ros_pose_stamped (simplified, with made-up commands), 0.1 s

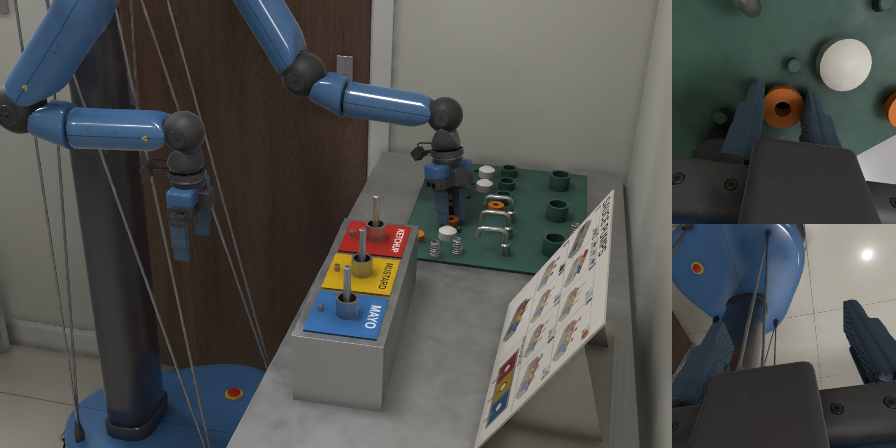R 162 -215 92, 0 0 -100, 0 -100 0, 94. L 614 133 29, 15 -15 -98, -71 -70 0, 33. Base. Camera 784 -1599 925, -21 86 -47, 97 24 1
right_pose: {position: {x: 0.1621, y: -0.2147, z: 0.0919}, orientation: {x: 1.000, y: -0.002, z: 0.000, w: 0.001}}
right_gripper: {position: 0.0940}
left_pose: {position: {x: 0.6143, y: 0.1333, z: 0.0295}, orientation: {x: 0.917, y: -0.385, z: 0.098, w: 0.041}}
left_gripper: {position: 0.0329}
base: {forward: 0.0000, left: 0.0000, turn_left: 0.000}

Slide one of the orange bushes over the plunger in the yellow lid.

left_pose: {position: {x: 0.6144, y: 0.1333, z: 0.0362}, orientation: {x: 0.917, y: -0.385, z: 0.097, w: 0.040}}
left_gripper: {position: 0.0000}
base: {forward: 0.0001, left: -0.0002, turn_left: 0.000}
